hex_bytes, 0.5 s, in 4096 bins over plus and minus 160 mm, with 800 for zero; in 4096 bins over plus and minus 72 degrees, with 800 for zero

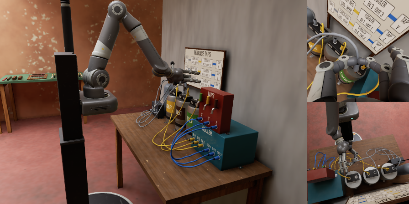R 228 278 1481, 67 39 63, 74 -42 -52, 0, tips 0 -12 157, 30 94 176, 0 6 160, -30 95 176. Base. Camera 696, 0 28 96, 100 -2 0

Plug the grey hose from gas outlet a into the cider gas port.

8229069A45B18079D8FFF800800800800800800800800800800800800800800800
